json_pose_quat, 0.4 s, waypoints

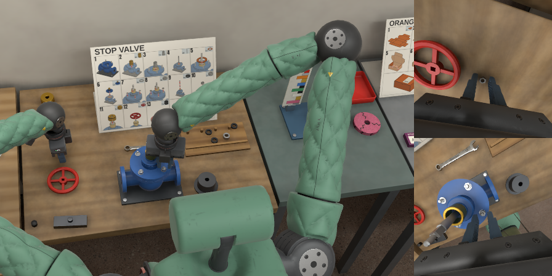R 538 -11 946, 6 -2 -100, -32 -95 0, 20. L 750 278 793, 0 -7 -100, 100 -6 0, 25. Base. Camera -459 309 2437, 56 -25 -79, -29 -95 10
{"right": {"position": [0.538, -0.011, 0.946], "rotation": [0.005, 0.986, -0.163, 0.031], "gripper": 0.020}, "left": {"position": [0.750, 0.278, 0.793], "rotation": [0.024, 0.726, 0.687, -0.026], "gripper": 0.025}, "base": [0.000, 0.000, 0.000]}

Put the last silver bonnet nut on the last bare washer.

{"right": {"position": [0.537, -0.011, 0.946], "rotation": [0.005, 0.986, -0.164, 0.032]}, "left": {"position": [0.750, 0.278, 0.794], "gripper": 0.000}}
